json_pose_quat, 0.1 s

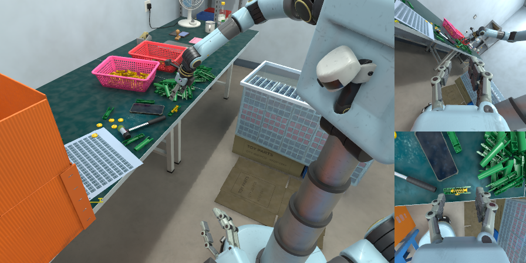R 299 -669 104, 21 -34 -91, -72 -69 9, 66. L 397 28 158, 1 -100 0, -75 -1 67, 40. Camera 576 346 744, -28 -72 -64, -94 33 5
{"right": {"position": [0.299, -0.669, 0.104], "rotation": [0.120, 0.904, -0.374, 0.168], "gripper": 0.066}, "left": {"position": [0.397, 0.028, 0.158], "rotation": [0.645, 0.646, -0.286, 0.291], "gripper": 0.040}}

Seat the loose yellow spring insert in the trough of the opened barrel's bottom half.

{"right": {"position": [0.298, -0.666, 0.115], "rotation": [0.138, 0.897, -0.371, 0.196]}, "left": {"rotation": [0.644, 0.647, -0.286, 0.291]}}
